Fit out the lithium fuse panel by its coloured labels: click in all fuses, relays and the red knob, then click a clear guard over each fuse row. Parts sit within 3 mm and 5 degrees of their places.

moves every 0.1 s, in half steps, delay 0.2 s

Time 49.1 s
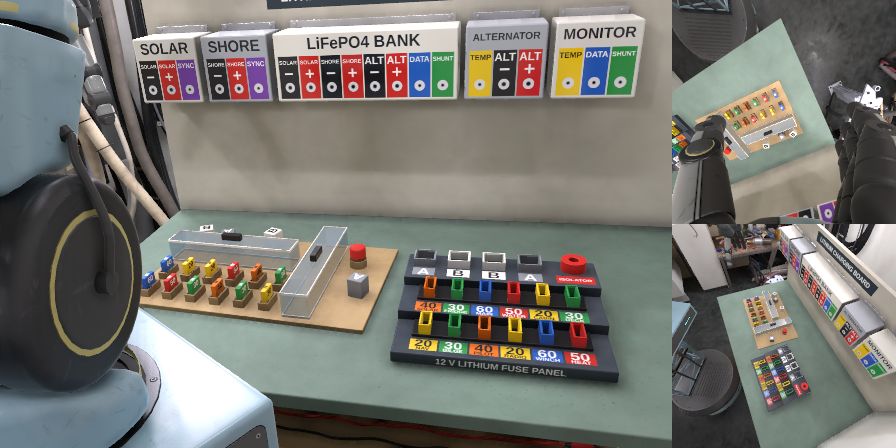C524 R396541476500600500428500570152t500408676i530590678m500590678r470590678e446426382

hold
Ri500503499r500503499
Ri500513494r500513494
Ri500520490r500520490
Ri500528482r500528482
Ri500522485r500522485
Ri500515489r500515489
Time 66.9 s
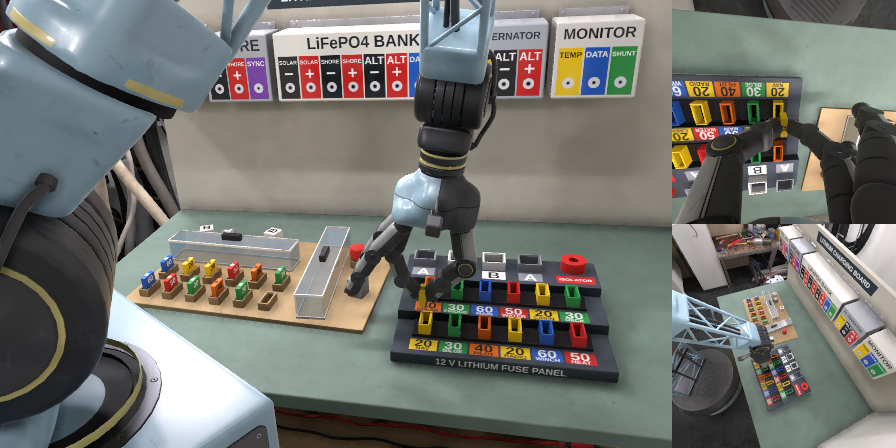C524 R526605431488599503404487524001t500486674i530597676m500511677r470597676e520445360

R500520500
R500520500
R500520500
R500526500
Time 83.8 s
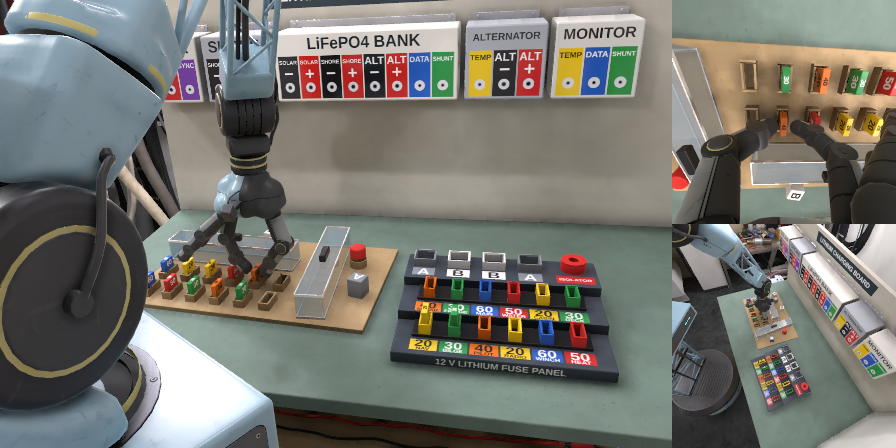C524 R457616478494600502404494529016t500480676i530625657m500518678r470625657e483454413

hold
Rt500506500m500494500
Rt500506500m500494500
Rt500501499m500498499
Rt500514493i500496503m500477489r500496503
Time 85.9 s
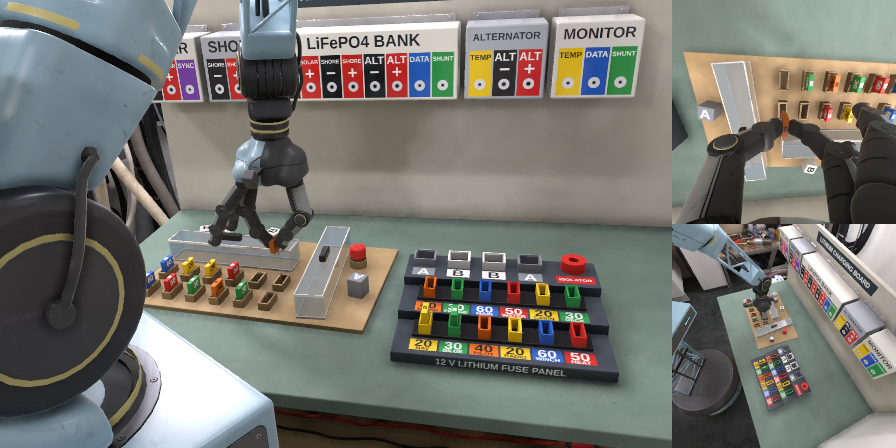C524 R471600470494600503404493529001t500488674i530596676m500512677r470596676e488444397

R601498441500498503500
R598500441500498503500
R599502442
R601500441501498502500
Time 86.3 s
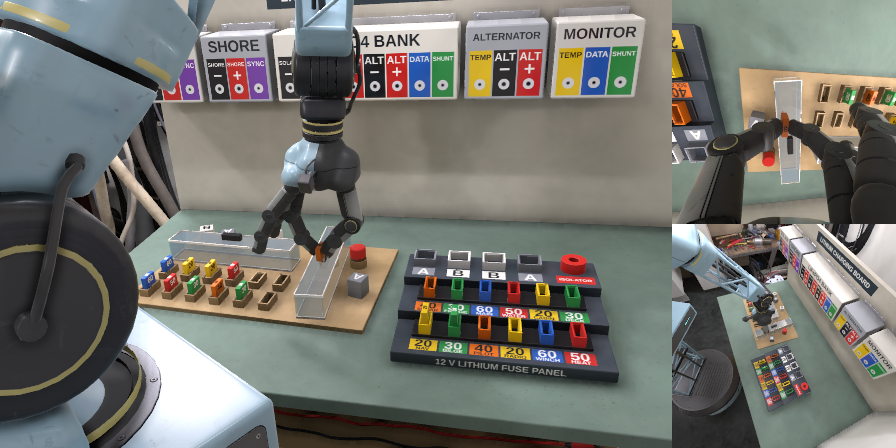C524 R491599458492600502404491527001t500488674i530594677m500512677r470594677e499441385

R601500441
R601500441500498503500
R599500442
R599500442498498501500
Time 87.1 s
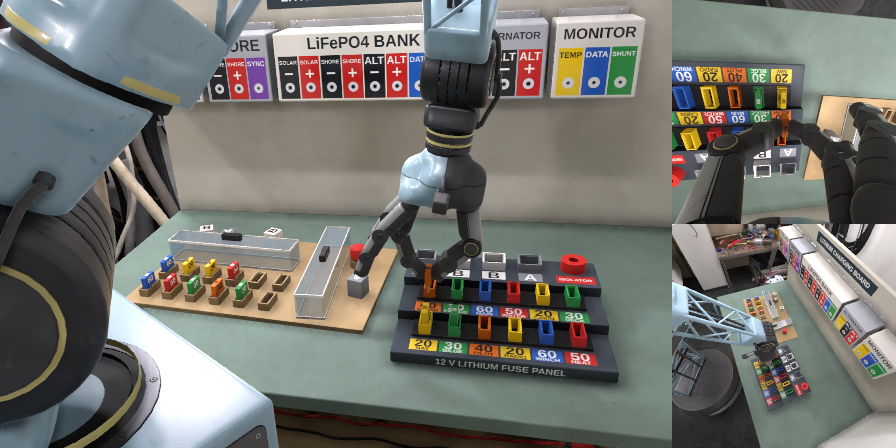C524 R534599433488599503404488524001t500488674i530594677m500512677r470594677e519444358

R541516474
R522518486
R508514497
hold
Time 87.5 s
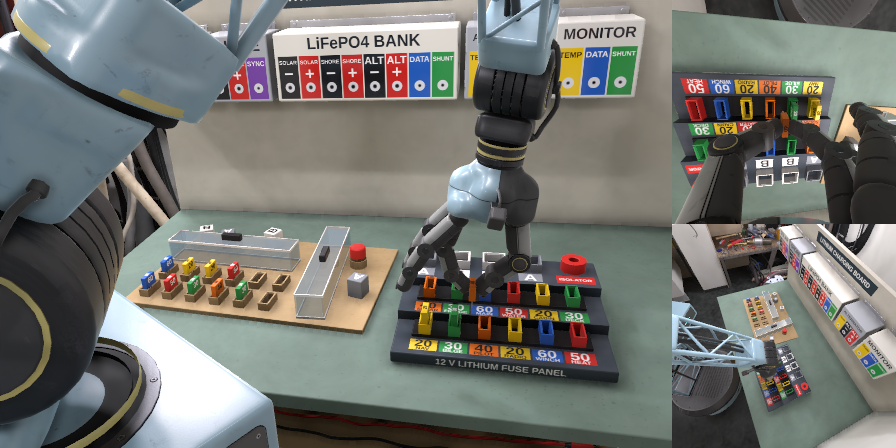C524 R544602427488599503404487523001t500488674i530594677m500512677r470594677e525447353

R498500501
R499498498500498500500
hold
hold
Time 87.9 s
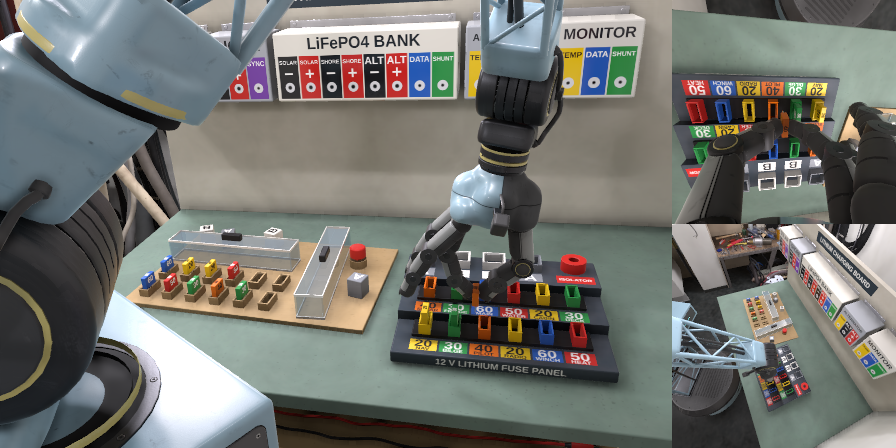C524 R544603427488599503403487523001t500488674i530594677m500512677r470594677e525447354

hold
R512506499
R520512497500502503500
R520518497
R512520499
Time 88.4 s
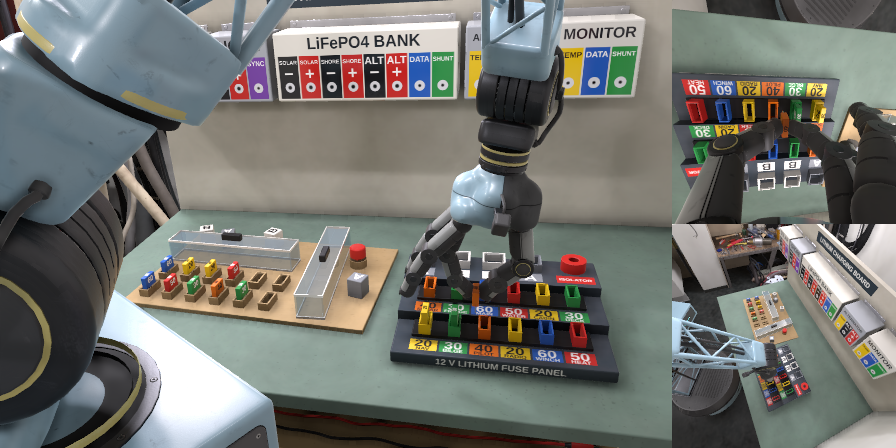C524 R544603427488599503403487522001t500488674i530594677m500512677r470594677e525448354

R504520499
R502520499
R500520497
R500520500
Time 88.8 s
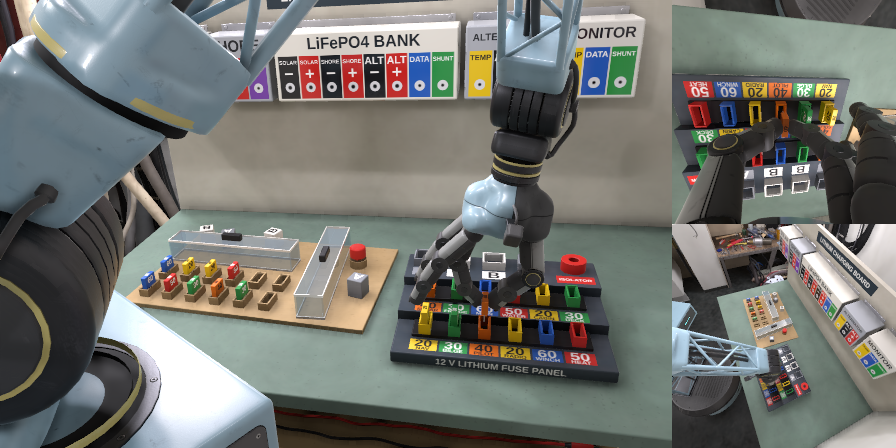C524 R547607426486599503404486523001t500488674i530594677m500512677r470594677e529451354

R498522501
R498524501
R500530500
R500534500t500532481m500448461
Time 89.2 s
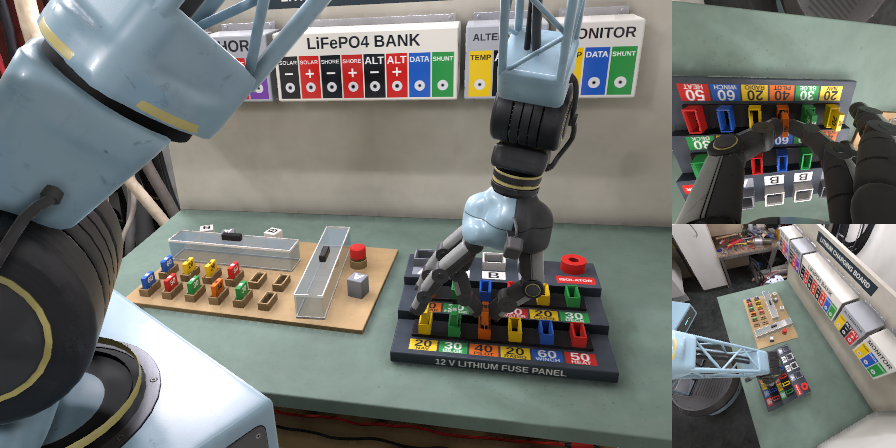C524 R547611426486599503404486523001t500488674i530594677m500512677r470594677e531453356

R500528500t500533480m500448462
hold
R498514501
R498502501
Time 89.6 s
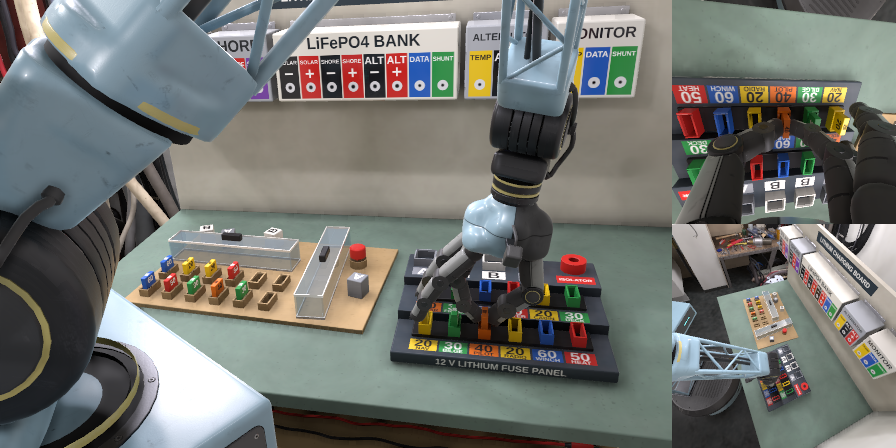C524 R548613426487599503404486523001t500489673i530594677m500514677r470594677e532455356

R498498501
R498496501
hold
hold
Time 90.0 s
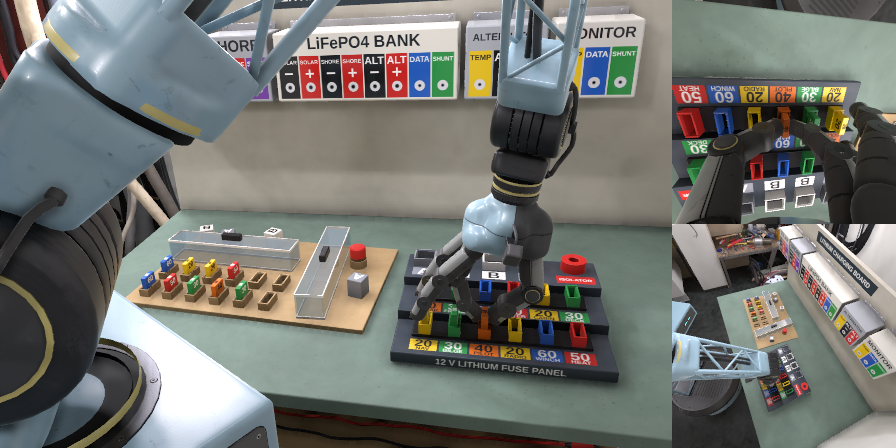C524 R547613426486599503404486523001t500488674i530594677m500513677r470594677e532454356

Rt500518491m500470485
Rt500501500m500499500
Rt500499500m500500501
Rm500500499
Rt500500499m500500499
Rt500500499m500500499
Rt500498499m500502499
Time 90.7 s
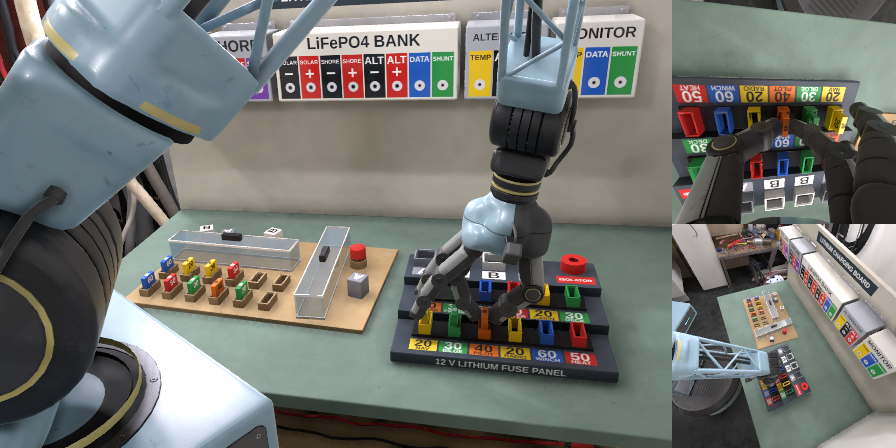C524 R547612426486599503404486523006t500486675i530594677m500515678r470594677e531454356

hold
Rt500498499
Rt500499500
Rt500498501i500511494m500501501r500511494
Rt500497502i500517491r500517491
R500494500i500517491m500501501r500517491
R500482500t500497501i500516489r500516489
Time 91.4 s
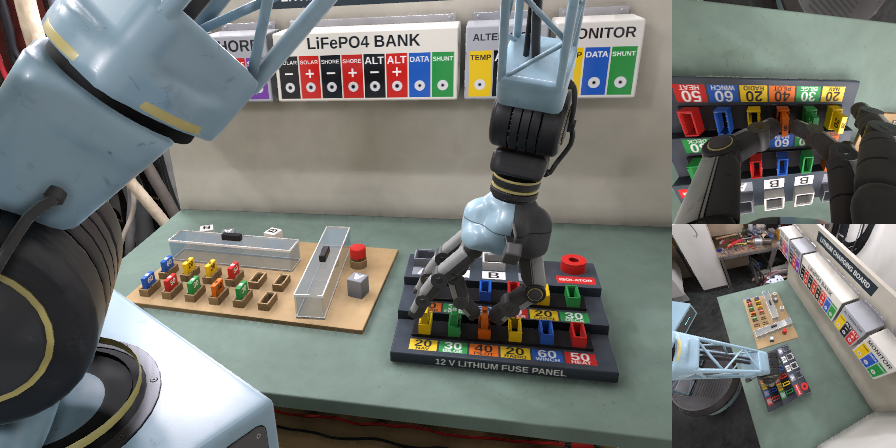C524 R547612426486599503404486523012t500482675i530602673m500518678r470602673e531454356

R491468504i500513490r500512491
R474460512r500510492
R448464527i500508493r500508493
R425478539499500498500
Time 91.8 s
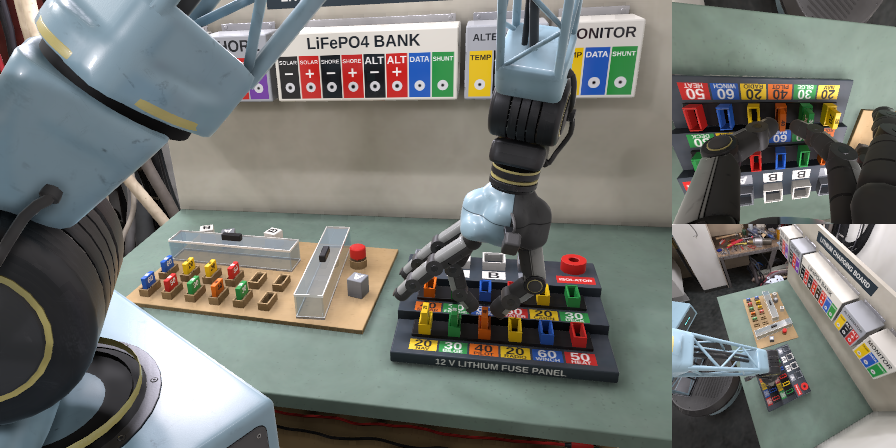C524 R545607427487599503404486523015t500480676i530620661m500518678r470620661e528451355

R406490548
R400496553499502498500
R399498552499502498500r500501499
R399500552i500501500
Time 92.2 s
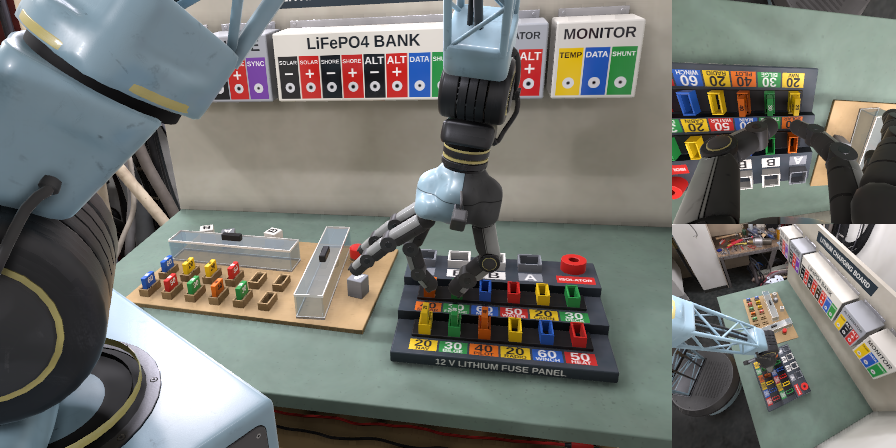C524 R531604435488599503404487524015t500480676i530624657m500518678r470624657e522447361

R399500552
R400500550502502499500
R400500550500502497500
R399500552
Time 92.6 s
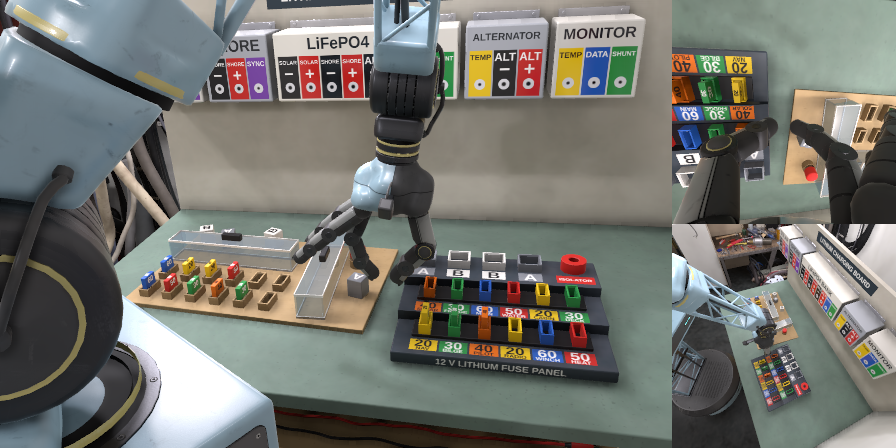C524 R510604446489599502404489525015t500479676i530625656m500518678r470624657e513444372

R400498553
R401500552500502500500
R400500550499502498500
R399500552
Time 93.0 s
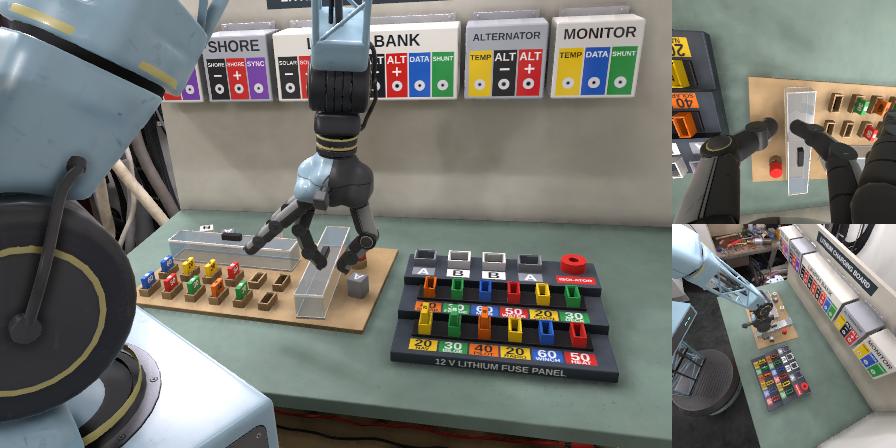C524 R487604458490600502404490526015t500479676i530625657m500518678r470624657e500443386

R399500552500500497500
R399500552502502499500
R399500552502502499500
R401500552
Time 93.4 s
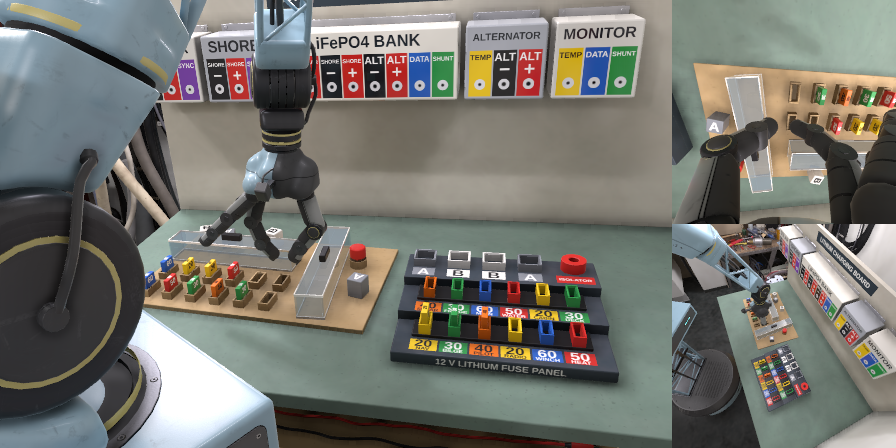C524 R469604467492600502404492527016t500479676i530625657m500518678r470624657e492444395

R401500552499500498500
R399504552499502498500
R409514546
R428524537502500499500
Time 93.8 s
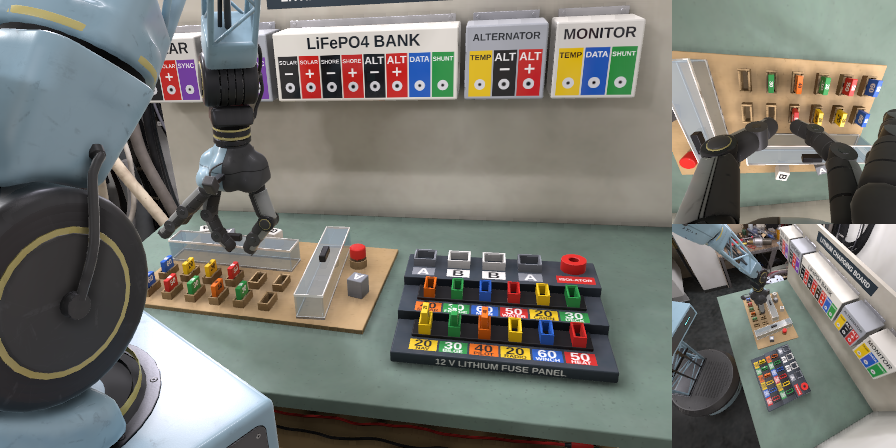C524 R449604478493600501404493528016t500479676i530625657m500518678r470624657e480446405

R452528523502500499500
R474528512
R492520503
R500512500
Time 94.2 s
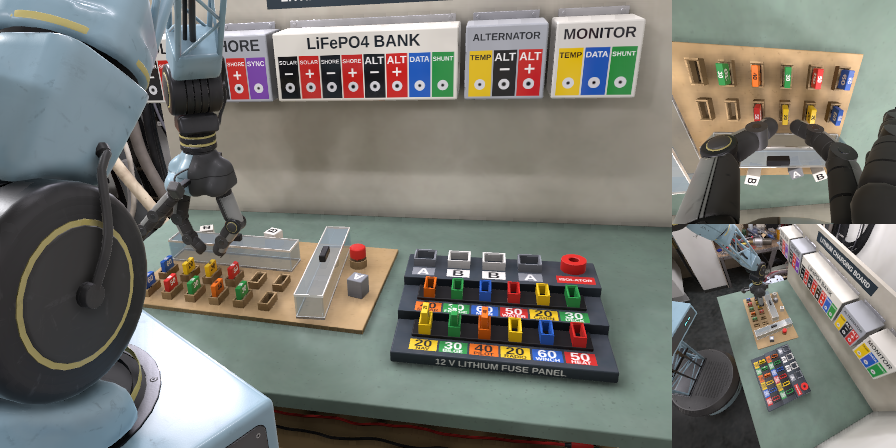C524 R435609485494600501404494529016t500479676i530625657m500518678r470624657e471451415

hold
hold
R502498499
hold
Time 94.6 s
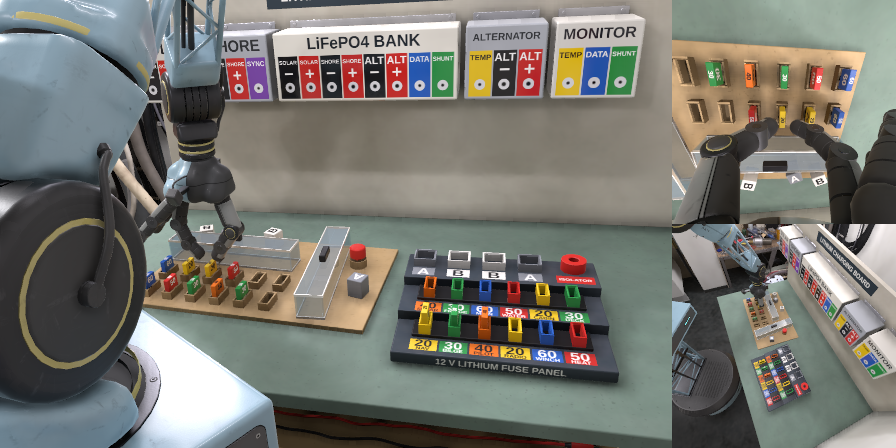C524 R435611485494600502404494529016t500479676i530625657m500518678r470624657e470453417

hold
R500510500
R500518500
R500524500
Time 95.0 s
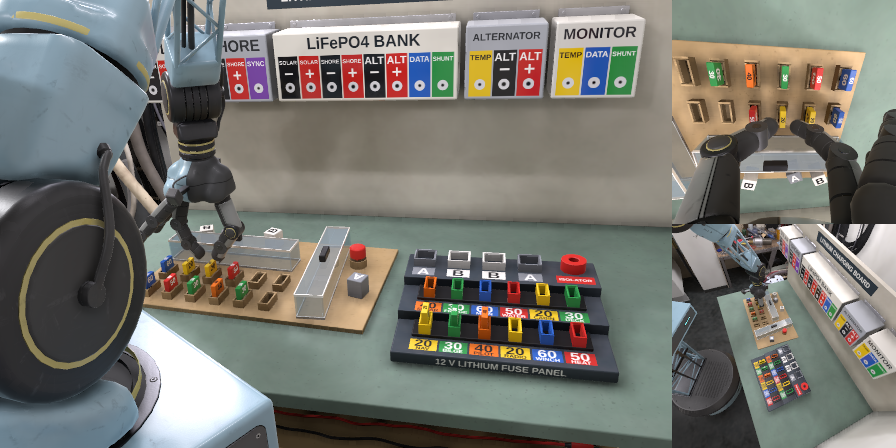C524 R435611485494600502404494529016t500479676i530625657m500518678r470624657e470453417

R500520500
R499516498
R500512500
R502506499
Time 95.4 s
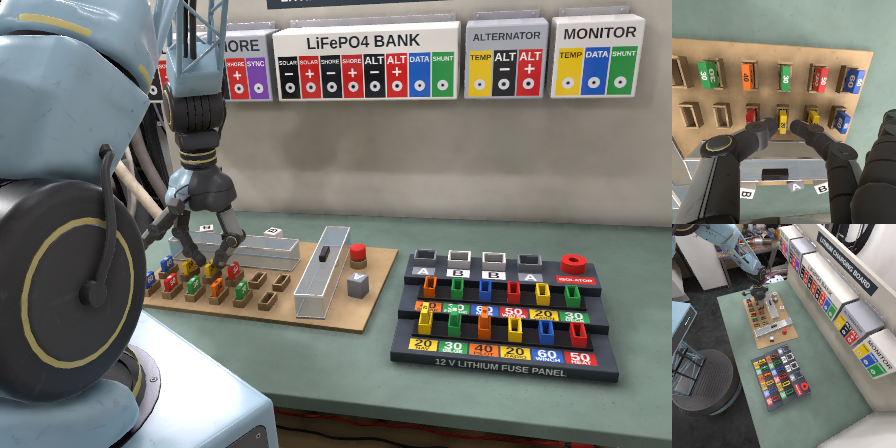C524 R435615485494600502404494529016t500479676i530625657m500518678r470624657e470455419

R502502499
hold
Rt500501500m500498500
Rt500504500m500495500
hold
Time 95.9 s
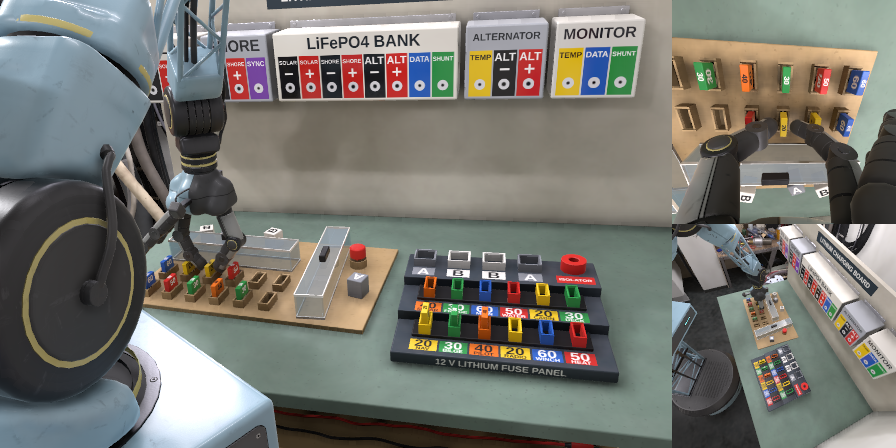C524 R435617485494600502404494529015t500479676i530625657m500518678r470624657e470456420

Rt500504500m500495500
Rt500504500m500495500
Rt500504500m500495500
Rt500512495i500498502m500480491r500497503
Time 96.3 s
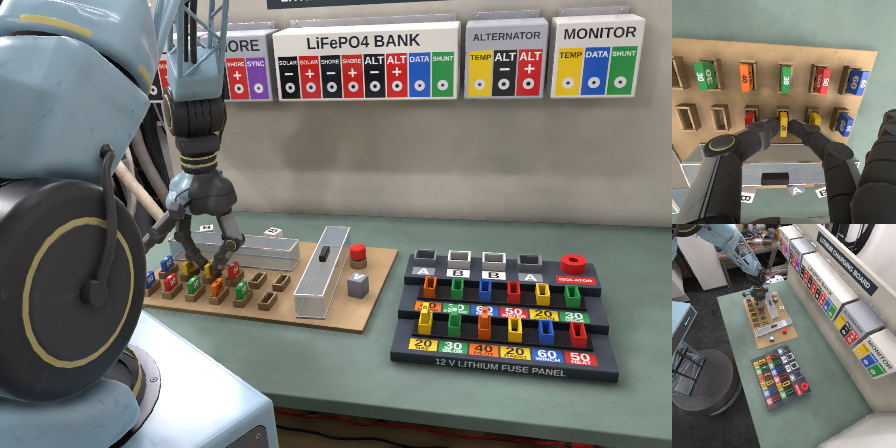C524 R435616485494600502404494529006t500483676i530625657m500513679r470624657e470456420

Rt500525486i500494505m500461475r500495505
Rt500535478i500493506m500449460r500493506
Ri500492506r500492506
Rt500534479i500492506m500449461r500492506
Ri500492506r500492506
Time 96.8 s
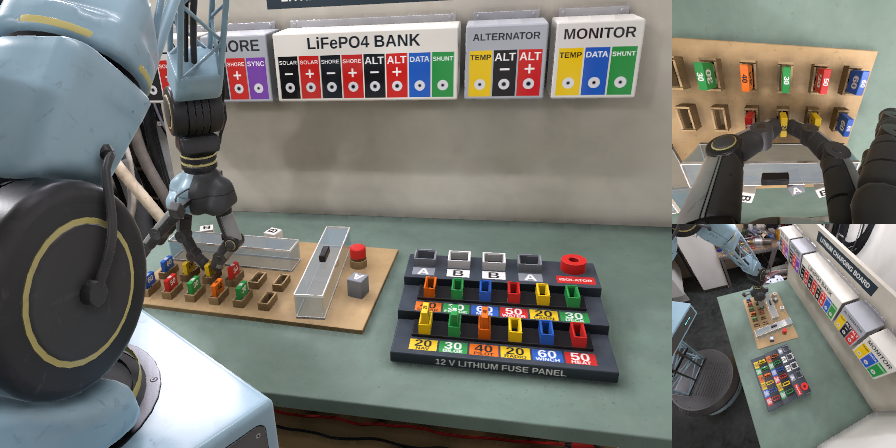C524 R435617485494600502404494529002t500486675i530620661m500511678r470621661e470456420

R500498500i500492505r500492505
R500488500i500492505r500492505
R500476500i500492505r500492505
R503456498i500492505r500492505
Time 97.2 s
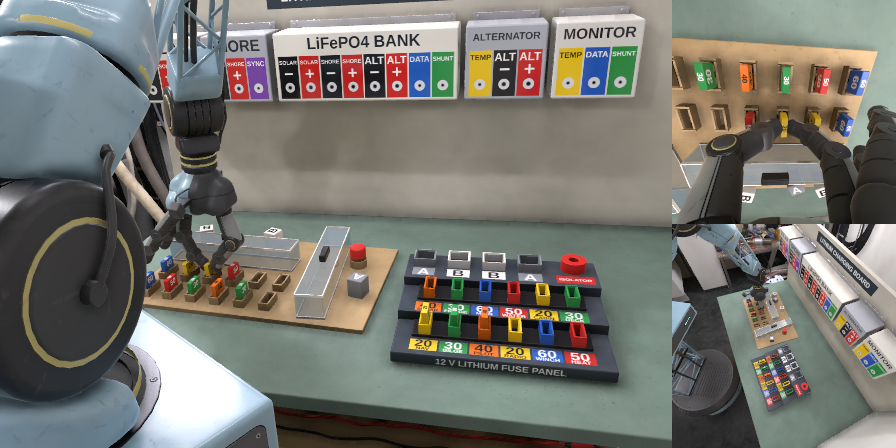C524 R435616485494600502404494529001t500487674i530610669m500511678r470609669e470456420

R511444494i500492505r500492505
R535438483
R563442470
R586458458500498503500
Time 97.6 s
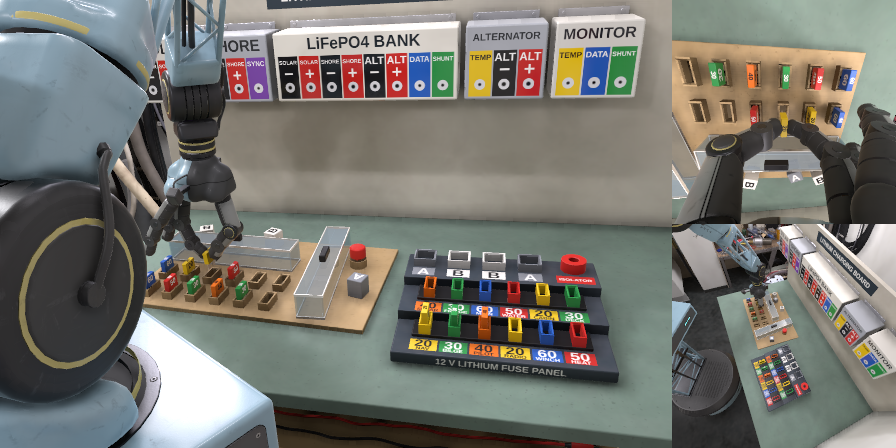C524 R436609484494600502404494529001t500487674i530602673m500511678r470601674e471452415

R595474450
R601488448
R603494450
R603500450501498502500
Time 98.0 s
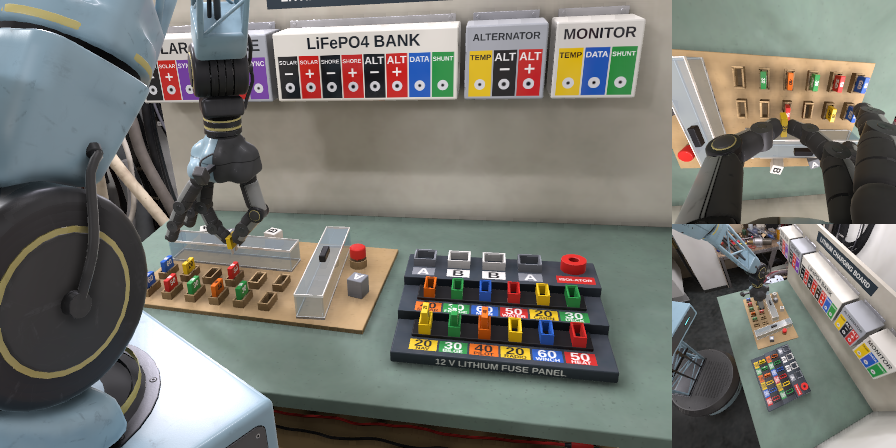C524 R451600476493600502404493528001t500487674i530599675m500511678r470598675e480444403

R603500450
R601500448
R600500447498500501500
R603500450
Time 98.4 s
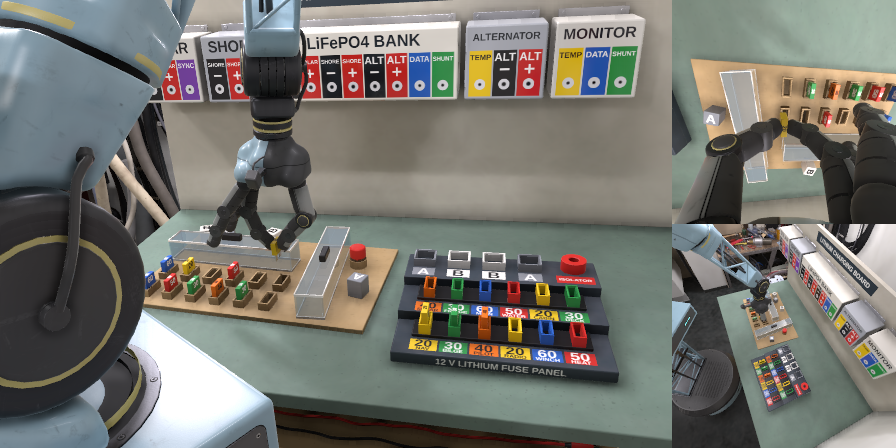C524 R472599466492600503404492527001t500487674i530599675m500511678r470598675e490441392

R604500449498498501500
R601500448
R600500450501498502500
R600500450e540502450
